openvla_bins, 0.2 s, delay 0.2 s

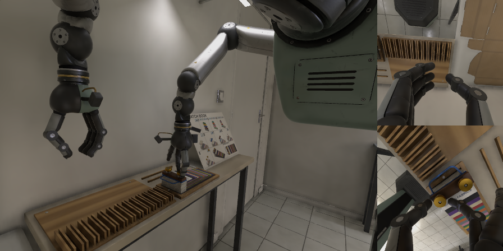R -28 162 677, -4 99 14, -32 -14 94, 31, tips 0 -26 145, 23 102 129, 0 24 146, -23 102 129. L -254 54 428, -4 99 14, -63 9 -77, 21, tips 0 20 144, 23 -19 147, 0 -19 147, -23 -18 146. Base. Camera 1166, 5 -99 -14

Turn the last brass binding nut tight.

128 128 128 128 127 128 65 128 128 128 128 128 128 128 128 128 128 128 128 128 128 128 128 128 128 44 128 128 128 128 128 128 128 128 128 128 128 128 128 128 128
